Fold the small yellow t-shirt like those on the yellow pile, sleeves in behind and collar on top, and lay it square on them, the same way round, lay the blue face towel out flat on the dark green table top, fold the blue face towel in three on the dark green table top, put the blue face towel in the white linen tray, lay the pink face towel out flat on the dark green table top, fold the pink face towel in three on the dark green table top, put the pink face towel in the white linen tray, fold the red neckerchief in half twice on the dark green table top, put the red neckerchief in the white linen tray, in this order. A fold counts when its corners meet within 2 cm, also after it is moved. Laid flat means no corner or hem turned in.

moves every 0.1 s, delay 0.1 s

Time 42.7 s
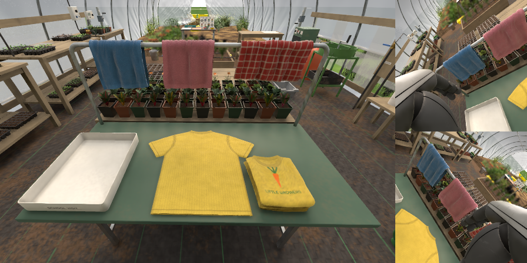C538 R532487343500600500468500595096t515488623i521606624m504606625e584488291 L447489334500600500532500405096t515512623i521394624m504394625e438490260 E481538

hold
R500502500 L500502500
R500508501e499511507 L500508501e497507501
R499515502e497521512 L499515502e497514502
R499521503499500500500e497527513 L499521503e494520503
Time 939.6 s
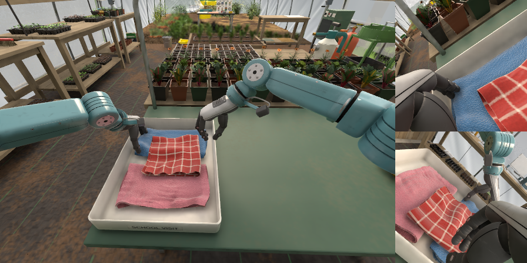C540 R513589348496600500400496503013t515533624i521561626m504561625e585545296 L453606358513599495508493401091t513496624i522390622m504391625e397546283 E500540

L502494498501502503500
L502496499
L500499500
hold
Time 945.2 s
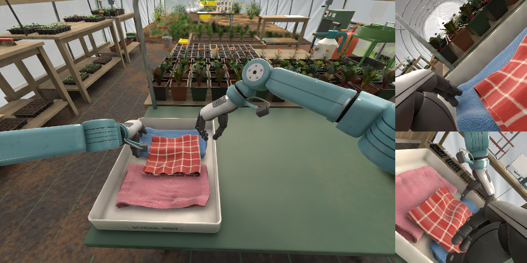C540 R513589348496600500400496503013t515533624i521561626m504561625e585545296 L453605355500597522500522403077t513497624i521398625m504412626e393548280 E500540

L500499503
L500498503
L500497504
L500497503
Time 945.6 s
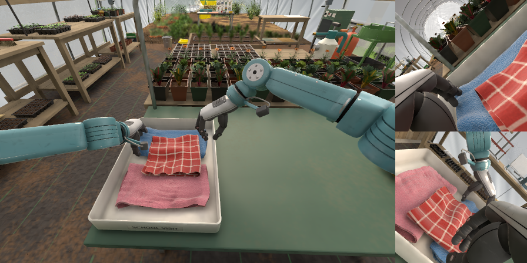C540 R513589348496600500400496503013t515533624i521561626m504561625e585545296 L453605357500597522500522403077t513497624i521398625m504412626e394548280 E500540

L500497503
L500498503
L500499504
L500499504
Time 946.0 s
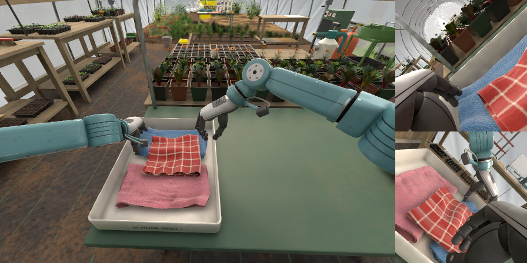C540 R513589348496600500400496503013t515533624i521561626m504561625e585545296 L453604358500597522500522403077t513497624i521398625m504412626e394548281 E500540

hold
L500499501
L500500501
hold
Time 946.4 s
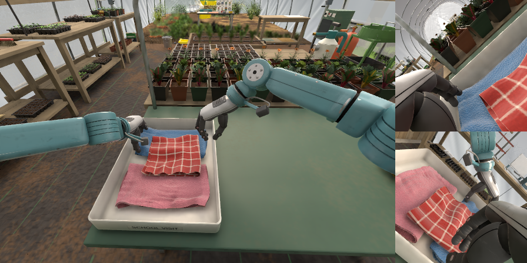C540 R513589348496600500400496503013t515533624i521561626m504561625e585545296 L453603359500597522500522403077t513497624i521398625m504412626e395548281 E500540

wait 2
L500501499
L499501498
L499502499
L500502499
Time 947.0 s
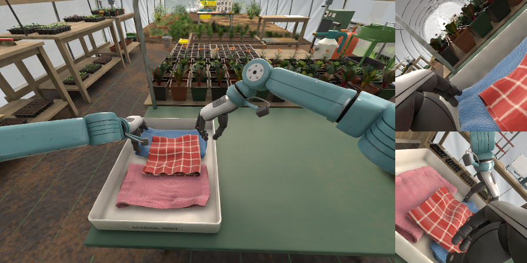C540 R513589348496600500400496503013t515533624i521561626m504561625e585545296 L453604359500597523500523403077t513497624i521398625m504412626e395548281 E500540

hold
hold
hold
L500500501
hold
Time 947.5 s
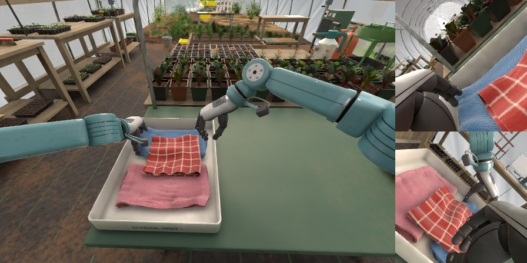C540 R513589348496600500400496503013t515533624i521561626m504561625e585545296 L453604359500597522500522403077t513497624i521398625m504412626e395548281 E500540

L500500502
L500500503500500501500
L500500503
L500500502e502496502
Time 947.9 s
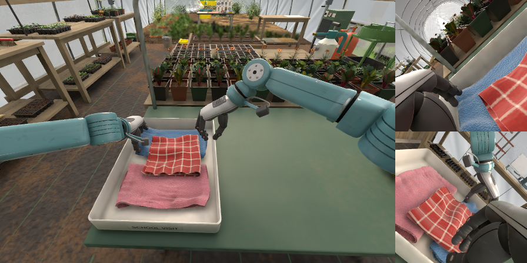C540 R513589348496600500400496503013t515533624i521561626m504561625e585545296 L453604360500597522500522403077t513497624i521398625m504412626e395548281 E500540

L500500502
L500499503
L500500503
hold
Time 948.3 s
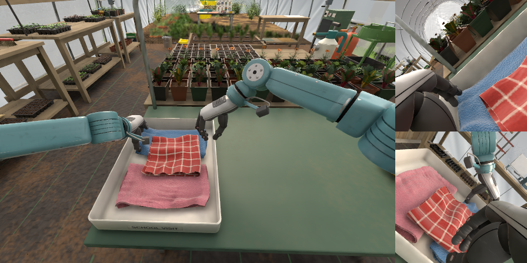C540 R513589348496600500400496503013t515533624i521561626m504561625e585545296 L453604361499597522500522403077t513497624i521398625m504412626e396547282 E500540

L500500502
hold
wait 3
L500501500
L500502500
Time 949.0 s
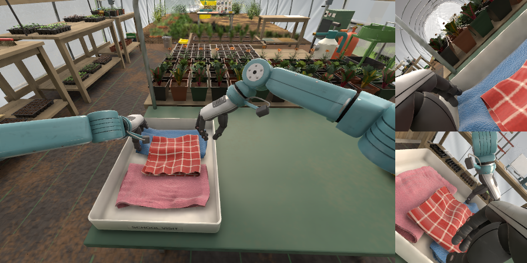C540 R513589348496600500400496503013t515533624i521561626m504561625e585545296 L453604362499597522500522403077t513497624i521397625m504412626e396547282 E500540

L500502498
L500501497
L500501496
L500501496
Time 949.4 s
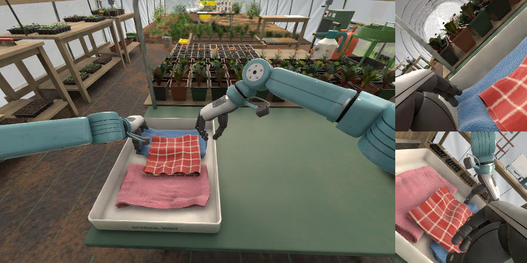C540 R513589348496600500400496503013t515533624i521561626m504561625e585545296 L453605361499597522500522403077t513497624i521397625m504412626e396547282 E500540

L500500496
L500500496500500499500
L500500495
L500501495
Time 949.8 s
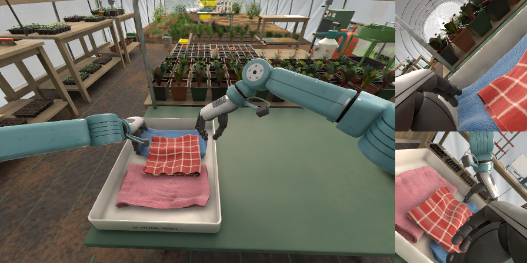C540 R513589348496600500400496503013t515533624i521561626m504561625e585545296 L453605359500597522500522403077t513497624i521397625m504412626e395548281 E500540

L501500496
L500500496
L500500496
L500500496
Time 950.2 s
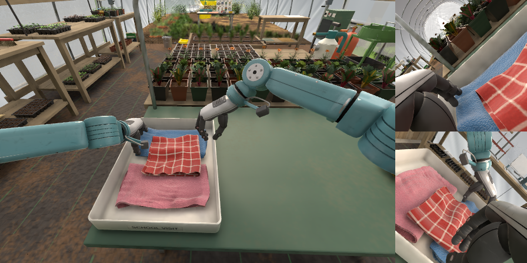C540 R513589347496600500400496503013t515533624i521561626m504561625e585545296 L453605357500597522500522403077t513497624i521397625m504412626e394548281 E500540

hold
L500500498
hold
hold
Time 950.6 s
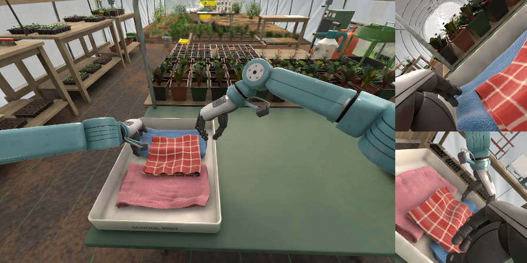C540 R513589348496600500400496503013t515533624i521561626m504561625e585545296 L453605356500597522500522403077t513497624i521397625m504412626e394548280 E500540

hold
L500500499501500500500
L499499498502500500500
L498499496503500500500
L498499495505500500500
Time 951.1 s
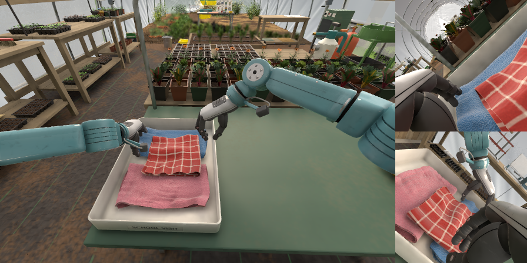C540 R513589348496600500400496503013t515533624i521561626m504561625e585545296 L453605355500597524500524403077t513497624i521397625m504412626e393548279 E500540

L498499495506500501500
L498499495506500501500
L499500494507500500500
L498501495507500500500
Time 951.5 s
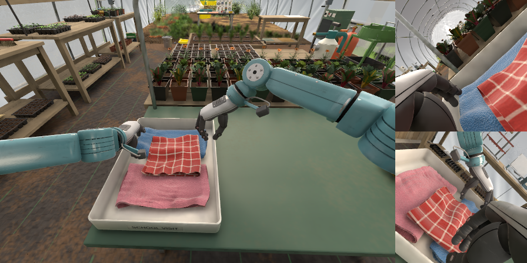C540 R513589348496600500400496503013t515533624i521561626m504561625e585545296 L452604354499595532500532405077t513497624i521397625m504412626e391550277 E500540

L498501498505500500500
L500502501503500500500
L501501504
L500500505
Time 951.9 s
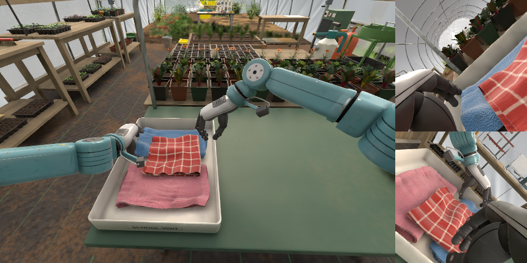C540 R513589348496600500400496503013t515533624i521561626m504561625e585545296 L451604353499592539500539408078t513497624i521397625m504412626e389552276 E500540

L500500505
L500500505e502496503
L500500505
L500500505
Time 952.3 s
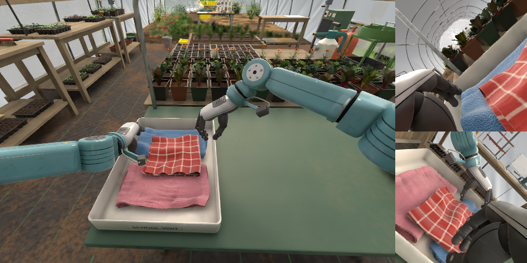C540 R513589347496600500400496503013t515533624i521561626m504561625e585545296 L452604355499592539500539408078t513497624i521396625m504412626e390552277 E500540

L500501503
L500500502
L500500501
hold
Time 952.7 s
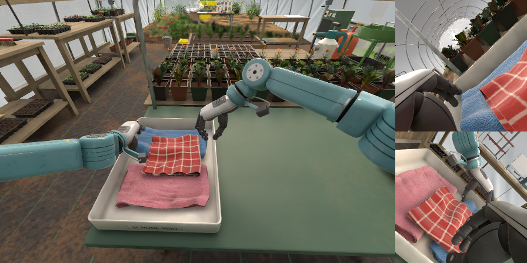C540 R513589347496600500400496503013t515533624i521561626m504561625e585545296 L452604356499592539500539408078t513497624i521396625m504412626e391551277 E500540

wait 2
L500500501
L500499501
L500498502
L500497502500501499500
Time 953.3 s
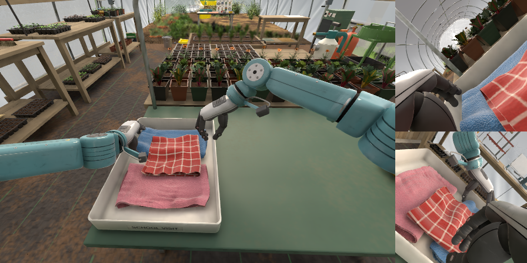C540 R513589347496600500400496503013t515533624i521561626m504561625e585545296 L452604357499592539500539408078t513497624i521396625m504412626e391551277 E500540

L500497502
L500498502i500499499
L500498502
L500497502
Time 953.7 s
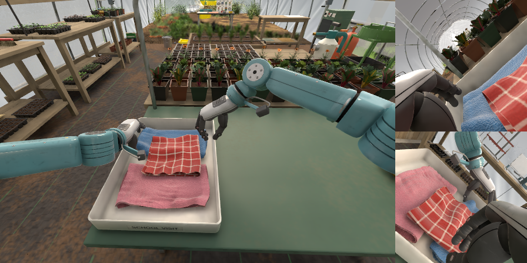C540 R514589347496600500400496503013t515533624i521561626m504561625e585545296 L452603358501592539499539408078t513497624i521396625m504412626e391551277 E500540

L500497502i501496498
L500498502
L500498502
hold
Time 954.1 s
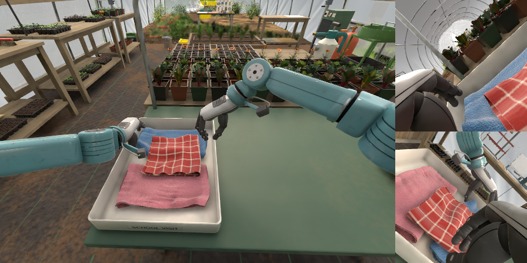C540 R513589347496600500400496503013t515533624i521561626m504561625e585545296 L452602358501592539499539408077t513497624i522399626m504412626e391550278 E500540

hold
hold
L500499501
L500499502499499500500
L500498503
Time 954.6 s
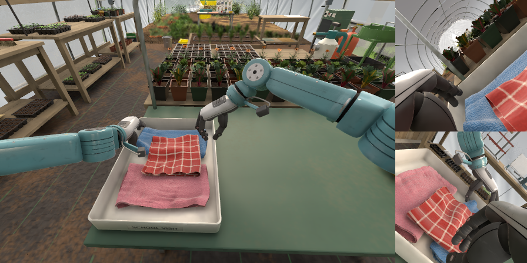C540 R513589347496600500400496503013t515533624i521561626m504561625e585545296 L452602359501592539500539408077t513497624i522398626m504412626e391550278 E500540

L500497503498500500500
L500497504498500500500
L500498505498500500500
L500499505498500500500
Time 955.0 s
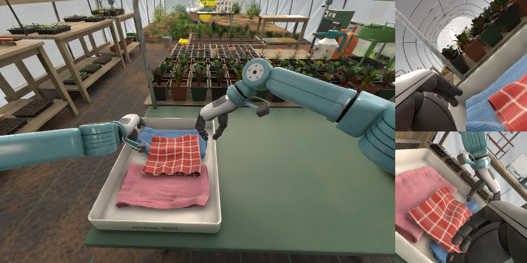C540 R513589347496600500400496503013t515533624i521561626m504561625e585545296 L452601360500593536500536407077t513497624i522398626m504412626e392549279 E500540

L500499505498500500500
L500500505497500500500
L501502504497500500500
L500503503497500500500
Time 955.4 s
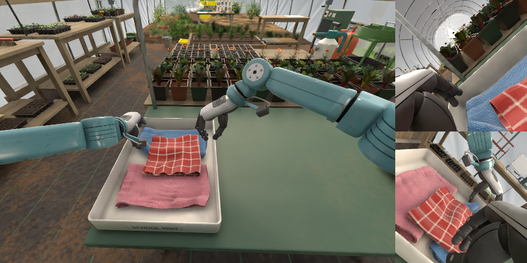C540 R513589347496600500400496503013t515533624i521561626m504561625e585545296 L452601362500594533500533406077t513497624i522398626m504412626e393548280 E500540

L499504502497500500500
L500505501
L500505501498500500500
L500505501
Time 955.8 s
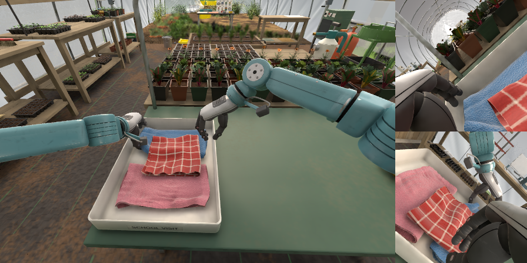C540 R513589347496600500400496503013t515533624i521561626m504561625e585545296 L452602363500596529500529404077t513497624i522398626m504412626e394548281 E500540

L500504501498500500500
L500505501
L500504501499500500500
L500503500499500500500
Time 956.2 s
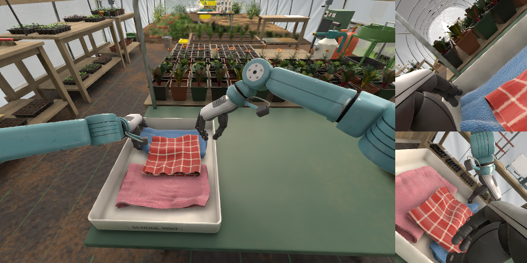C540 R513589347496600500400496503013t515533624i521561626m504561625e585545296 L452604363500596527500527404077t513497624i522398626m504412626e395548281 E500540

L500502500
hold
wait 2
L500499500
L500498499501500500500
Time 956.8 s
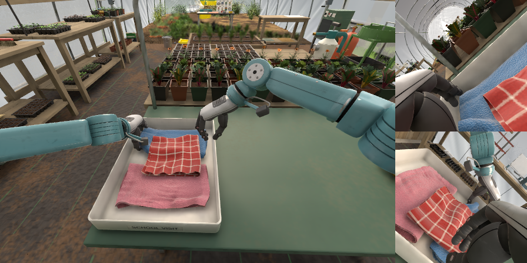C540 R513589347496600500400496503013t515533624i521561626m504561625e585545296 L452605363500597526500526403077t513497624i522398626m504412626e396549282 E500540

L500497499502500501500
L500496499502500501500
L500496499502500500500e499496499
L500495499502500500500
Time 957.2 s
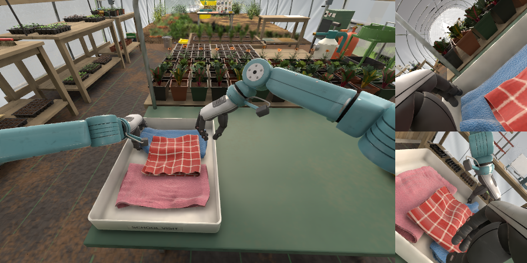C540 R513589347496600500400496503013t515533624i521561626m504561625e585545296 L452604363500596528500528404077t513497624i522398626m504412626e395549281 E500540

L500496498502500500500
L500496498502500500500
L500496499502500500500
L500496499502500500500
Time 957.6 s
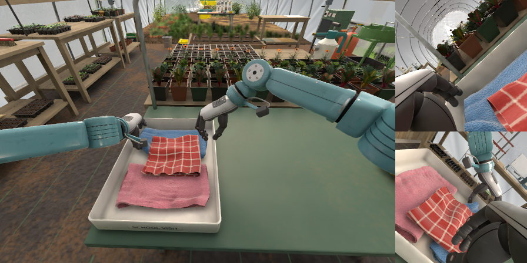C540 R513590348496600500400496503013t515533624i521561626m504561625e585545296 L452602363500595531500531405077t513497624i522398626m504412626e394548281 E500540

L500496499502500500500
L500496500
L500496500501500500500
L500496499502500500500
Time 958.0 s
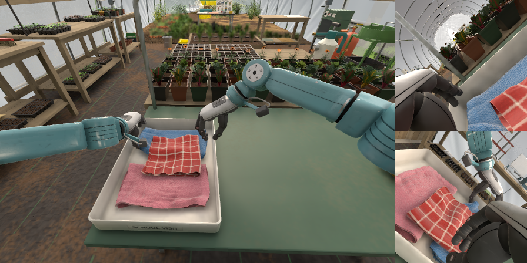C540 R513590348496600500400496503013t515533624i521561626m504561625e585545296 L452600362500594534500534406077t513497624i522398626m504412626e394548280 E500540

L500497499
L500498500
hold
hold
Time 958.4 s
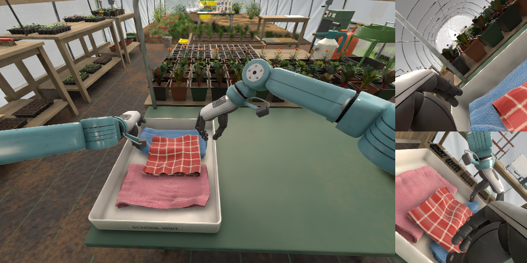C540 R513589348496600500400496503013t515533624i521561626m504561625e585545296 L452599362500594535500535406077t513497624i522398626m504412626e393548280 E500540

hold
L500500501
L500500502
L501500503
L501500504
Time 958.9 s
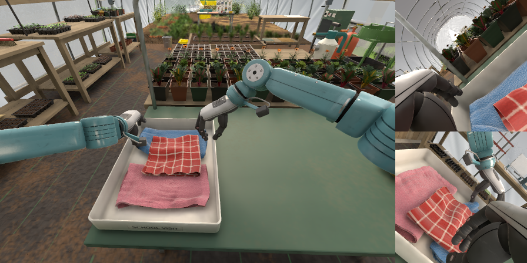C540 R513589348496600500400496503013t515533624i521561626m504561625e585545296 L452599363500594535500535406077t513497624i522398626m504412626e393548280 E500540

L500500504
L500501504499500499500
L500502504
L501502504499500500500
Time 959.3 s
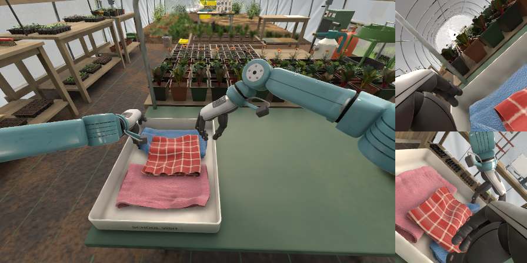C540 R513589348496600500400496503013t515533624i521561626m504561625e585545296 L452599365500594534500534406077t513497624i522398626m504412626e394548281 E500540

L501503503
L501503502499500500500
L500504501
L500504501499500500500
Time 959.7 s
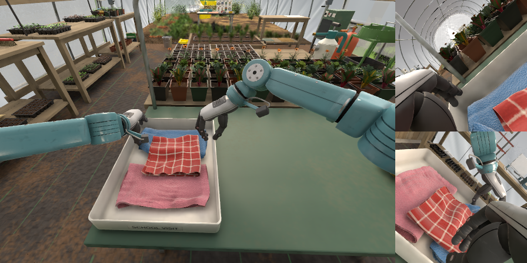C540 R513589348496600500400496503013t515533624i521561626m504561625e585545296 L452600366500594533500533406077t513497624i522398626m504412626e395548282 E500540

L500505501
L500505500499500500500
L500504500
L500504500
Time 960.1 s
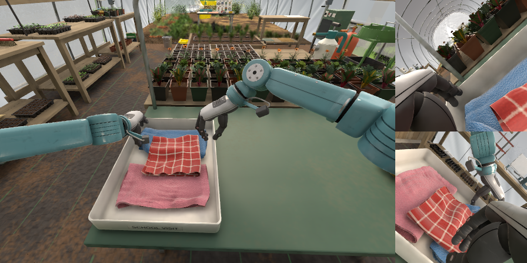C540 R513589348496600500400496503013t515533624i521561626m504561625e585545296 L452602366500595532500532405077t513497624i522398626m504412626e396549282 E500540

L500505500
L500504500499500500500
L500504501
hold
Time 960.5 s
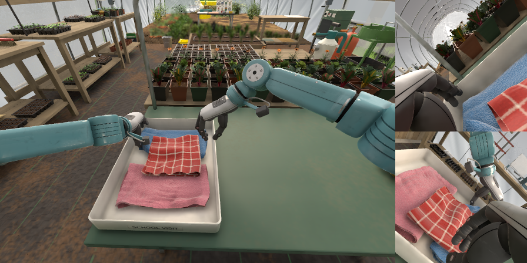C540 R513589348496600500400496503013t515533624i521561626m504561625e585545296 L452604366500595531500531405076t513496624i522398626m504412626e396549282 E500540

hold
L500502500
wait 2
L499502499
hold
L499503498500499500500
L499503497499499500500
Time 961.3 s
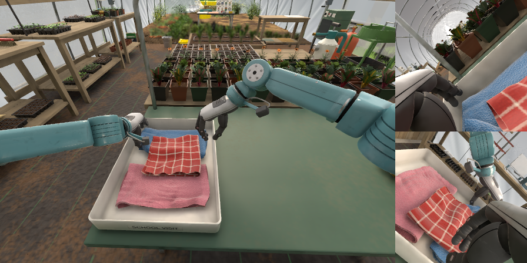C540 R513590348496600500400496503013t515533624i521561626m504561625e585545296 L452604366500595531500531405076t513496624i522398626m504412626e396550282 E500540

L499502496
L499501496499500500500
L499501496
L499501497
